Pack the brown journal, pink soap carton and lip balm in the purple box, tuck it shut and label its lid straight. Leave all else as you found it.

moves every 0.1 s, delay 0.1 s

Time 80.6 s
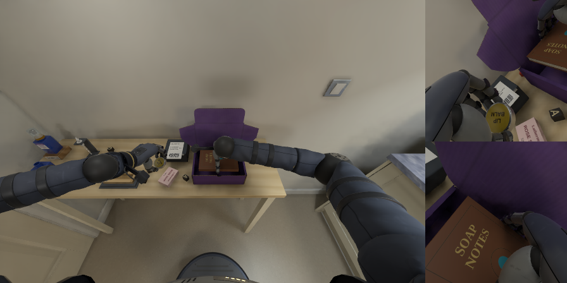C546 R505634353500600500499500600096t517474616i522613620m505613622r488612619l472605602e584585305 L446615334510597524465526410040t515483624i522428626m505428625r488435622l472433610e365561258 E500546

R500525500
R500524500
R501532498t500529509i499483505m499492501r499493502
R502540499e497515494
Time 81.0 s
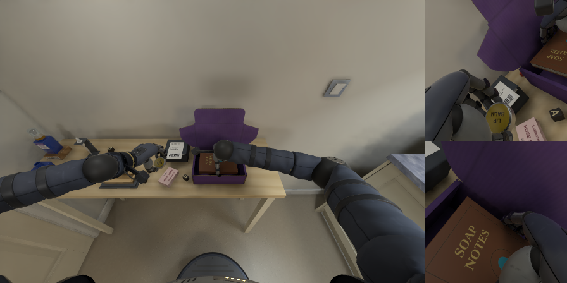C546 R504640355498600497498503600096t515471615i522611621m505611622r489610620l472605602e582588306 L446615334510597524465526410040t515483624i522428626m505428625r488435622l472433610e365562259 E500546

R504548500t502534510i499484505m499487503r499494502l500499501
R506554503t502519509i500508500m500501502r499502500
R500504506499500500500t502526512i500510499 L500503507
R499502502498500501500t501533515r500503499
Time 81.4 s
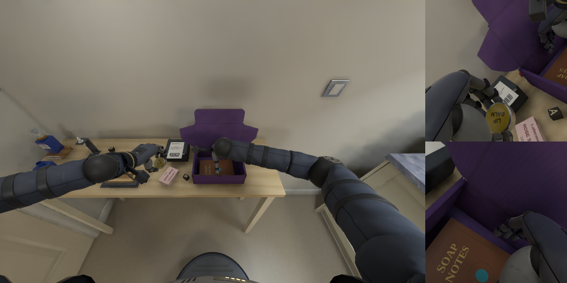C546 R504643358500600493496507600096t516465611i521598626m504601625r488604622l472604603e580587308 L446615335510596525465526410040t515483624i522428626m505428625r488435622l472433610e365562260 E500546

R499503504t500526509 Lt503467491m500514495
Rt500502501
Rt499494498
Rt499493498i500501500m500499500r500499500l500501500
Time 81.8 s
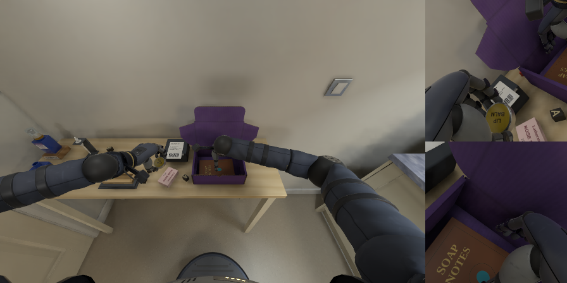C546 R503642356498600492496508600093t516496625i521603625m504605625r488606622l472604603e581587305 L446615334510597524465526410040t516483625i522428626m504428625r488435622l472433610e365561258 E500546

R500493500t499508500i500492500m500490500r500491500l500495503
R500480499t500514500i500489500m500488500r500488500l501492504
R503472496501500500500t500513500i500488500m500488500r500488500l501490505
R509473493502499500500t500510500i500489500m500488500r500488500l501491504e513486501
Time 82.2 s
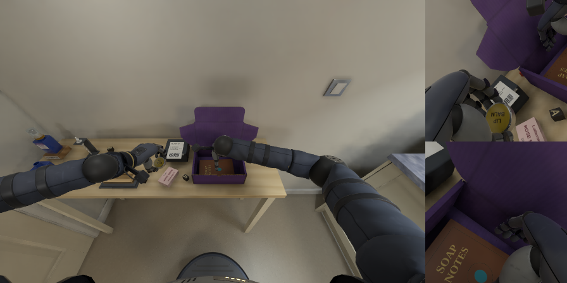C546 R504637355498600494496506600077t515502625i521594625m504595625r488596622l472598606e583585305 L446615334510597524465526410040t516483625i521428626m504428625r488435622l472433610e365561257 E500546

R518479491503497500500t500512500i500488500m500488500r500488500l500492503 L514502501499498500500
R527485490504496500500t500508500i500488500m500488500r500488500l500489502 L534507508497495501500
R534490491505495501500t500505500i500496500m500495500r500495500l500489501 L548511514495493501500
R537492491505494501500t500503500i500496500m500495500r500495500l500496500 L553512515494492501500
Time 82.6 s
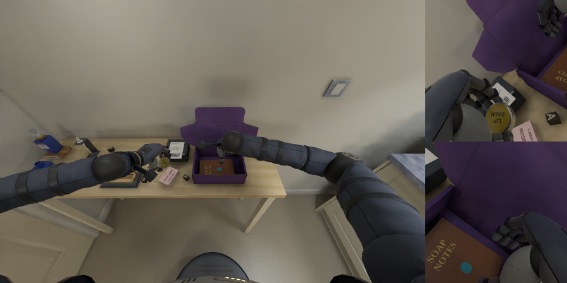C546 R514628352498600500491499600051t515513624i521579625m504580625r488581622l473583610e596581302 L458618337508598520470522407040t516483625i521428626m504428625r488435622l472433610e372568272 E500546

R537492489505494501500t500504500m500499500l500497499 L552512513495492502500e546522557
R535491487505494501500t501515498i500491499m500496499 L551510512495492502500e550518552
R535490487506494501500t500504500i500497500m500498500 L550510512495492501500t501467491m501514495e553517545
R535491488506494501500t500498500i500501500m500499500 L550511512495492501500e555516538
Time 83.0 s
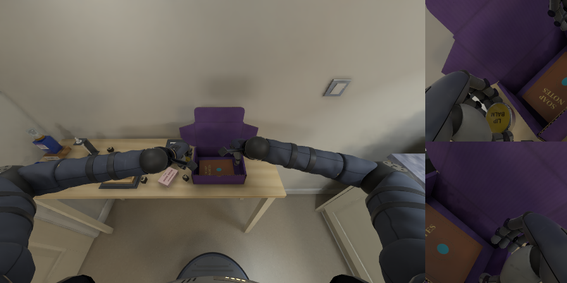C546 R527625348496600507483492598039t516522624i521574625m504578625r488579622l473580609e612577290 L476622342505599514480514403040t516483625i521428626m504428625r488435622l472433610e393577294 E500546

R536491489505495501500 L550511513495493501500e556513532
R536491489505495501500 L551511513495493501500e558511527
R536491488505494501500 L550511513496492501500e559510522
R535491488505494501500 L550510512496492501500e560508517
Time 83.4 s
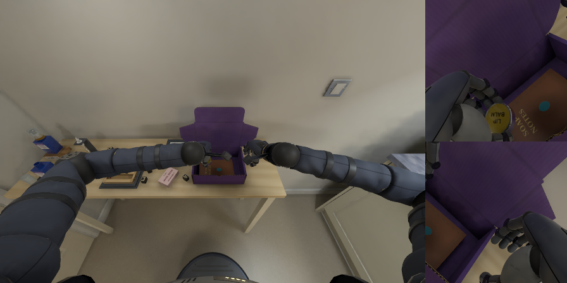C546 R545620342494598516474483595045t515517624i521577625m504577625r488578622l473580609e626571274 L501628348502600506492506400040t515483625i522428626m504428625r488435622l472433610e417582306 E500546

R535491489506495501500 L545513511496493501500e555507511
R535491489506495501500 L538517510496494501500e547507505
R535491488505494501500 L525524507e531510499
R535491488505494501500 L511531503e514513495
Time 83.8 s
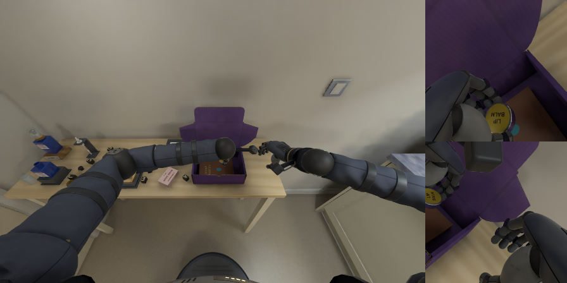C546 R558617339491597523468475591045t515517624i521577625m504577625r488578622l473580609e635562255 L516634352500600500501500400040t515483625i522428626m504428625r488435622l472433610e437585309 E500546

R526493491504496500500 L500534500e504515493
R511497496 L497531499e502515493
L498525500e502511495
L499519501500499500500
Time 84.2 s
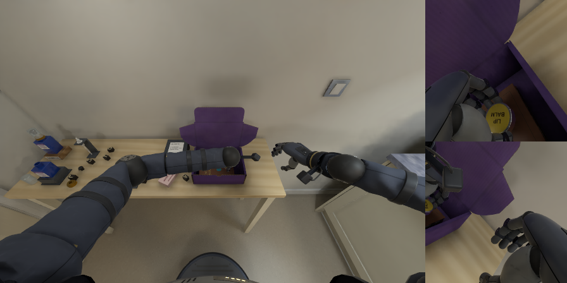C546 R567615336490596527463471588046t515517624i521577625m504577625r488578622l473580609e637557248 L517647352500600500501500400040t515483625i522428626m504428625r488435622l472433610e439591307 E500546

L500510501
hold
L500500499
hold
